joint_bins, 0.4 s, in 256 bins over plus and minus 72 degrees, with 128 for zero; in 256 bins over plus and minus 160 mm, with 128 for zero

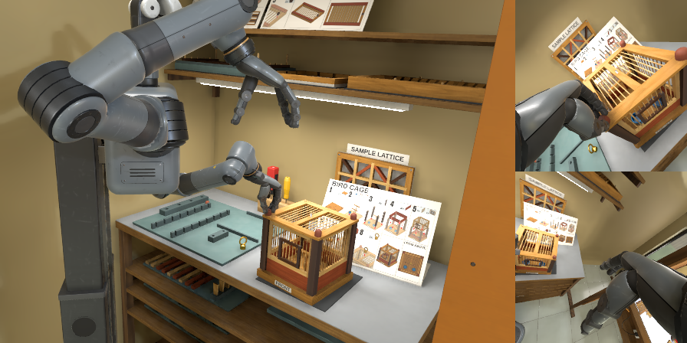R joints 98 139 -52 139 -58 82 -149, 301 -241 1441, 0 0 -100, 100 0 0, 96, tips 17 -13 122, 29 106 123, 6 107 125, -18 107 121. L joints 0 20 -44 130 -24 -103 67, 426 128 1083, 4 1 -100, -89 -45 -4, 9, tips 16 -34 123, 25 -58 125, 6 -60 125, -14 -42 57. Torso joints 857. Camera 94 -1092 1588, 22 93 -29, 98 -21 6

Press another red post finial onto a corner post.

128 127 128 128 128 128 128 255 128 128 128 128 128 128 128 128 128 128 128 128 127 128 128 127 128 130 129 0 128 128 128 128 128 128 128 128 128 128 128 128 128
